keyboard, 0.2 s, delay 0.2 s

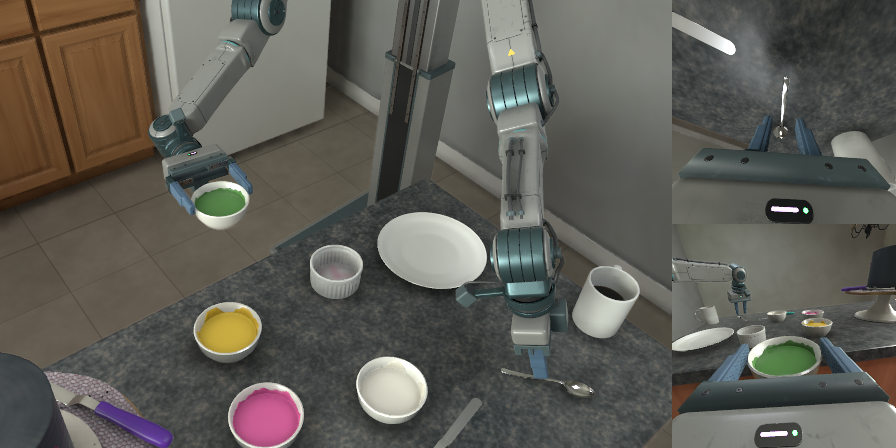R -160 730 876, 56 2 -83, -83 0 -56, 101. L 358 766 576, 36 93 -10, 29 -1 96, 33. Camera 815, 4 67 75, 100 -7 0

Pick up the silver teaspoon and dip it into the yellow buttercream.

R> x9 L> f9 x7
